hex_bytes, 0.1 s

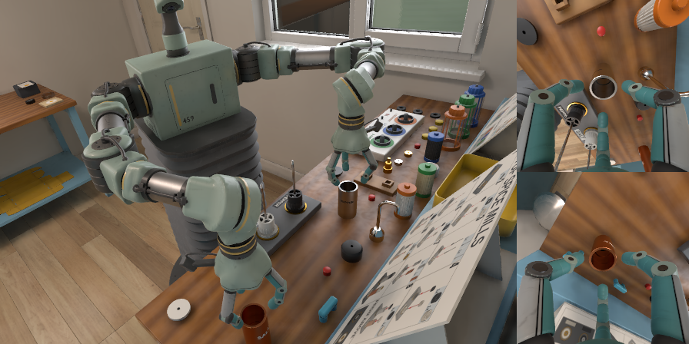R -77 546 381, 0 100 0, 52 0 85, 64, tips 0 -40 147, 35 20 146, -34 20 147. L 179 546 747, 0 100 0, 85 0 -52, 64, tips 0 40 146, 35 -20 147, -35 -20 147. Base. Camera 680, -6 56 82, 99 11 0

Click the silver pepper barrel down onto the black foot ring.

8008008008008008008D38008008008008008008008008007F27FB8798008008008C9800800800800800800800800800800800800
